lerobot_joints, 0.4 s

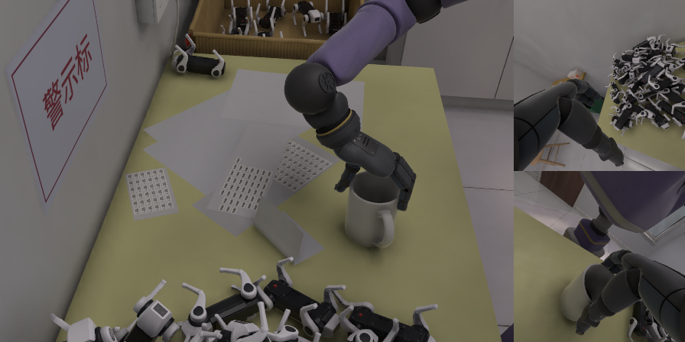R joints 10 52 -18 95 89 -95 -104, 312 -359 83, -3 4 -100, -49 87 5, 82, tips 17 -9 105, 26 89 106, 7 89 106. L joints 68 5 -59 105 28 -114 67, 477 -7 341, 0 0 -100, -100 0 0, 83, tips 17 11 104, 26 -92 107, 7 -92 107. Torso joints 394. Camera 914 69 716, -50 -58 -64, -77 64 2
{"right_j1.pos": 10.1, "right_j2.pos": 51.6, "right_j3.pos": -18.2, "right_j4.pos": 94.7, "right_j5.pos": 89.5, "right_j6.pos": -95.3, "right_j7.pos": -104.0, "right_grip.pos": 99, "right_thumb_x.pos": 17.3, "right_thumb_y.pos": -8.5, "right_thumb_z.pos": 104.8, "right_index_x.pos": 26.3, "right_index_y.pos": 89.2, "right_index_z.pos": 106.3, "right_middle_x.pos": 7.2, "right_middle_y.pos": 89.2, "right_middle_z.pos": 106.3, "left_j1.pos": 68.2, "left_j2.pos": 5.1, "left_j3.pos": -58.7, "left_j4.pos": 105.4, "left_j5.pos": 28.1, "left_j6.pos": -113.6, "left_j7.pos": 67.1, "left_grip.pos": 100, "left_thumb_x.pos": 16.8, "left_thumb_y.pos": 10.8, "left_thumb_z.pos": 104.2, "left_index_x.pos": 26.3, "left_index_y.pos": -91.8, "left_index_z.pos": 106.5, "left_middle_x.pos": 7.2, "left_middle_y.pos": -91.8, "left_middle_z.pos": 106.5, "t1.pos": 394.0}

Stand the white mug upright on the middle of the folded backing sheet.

{"right_j1.pos": 10.1, "right_j2.pos": 53.5, "right_j3.pos": -16.4, "right_j4.pos": 98.1, "right_j5.pos": 91.9, "right_j6.pos": -96.6, "right_j7.pos": -100.6, "right_grip.pos": 71, "right_thumb_x.pos": 17.7, "right_thumb_y.pos": 30.4, "right_thumb_z.pos": 106.3, "right_index_x.pos": 26.3, "right_index_y.pos": 56.1, "right_index_z.pos": 103.4, "right_middle_x.pos": 7.2, "right_middle_y.pos": 69.1, "right_middle_z.pos": 106.4, "left_j1.pos": 68.2, "left_j2.pos": 5.2, "left_j3.pos": -58.7, "left_j4.pos": 105.5, "left_j5.pos": 28.1, "left_j6.pos": -113.6, "left_j7.pos": 67.1, "left_grip.pos": 100, "left_thumb_x.pos": 16.8, "left_thumb_y.pos": 10.8, "left_thumb_z.pos": 104.2, "left_index_x.pos": 26.3, "left_index_y.pos": -91.8, "left_index_z.pos": 106.5, "left_middle_x.pos": 7.2, "left_middle_y.pos": -91.8, "left_middle_z.pos": 106.5, "t1.pos": 394.1}
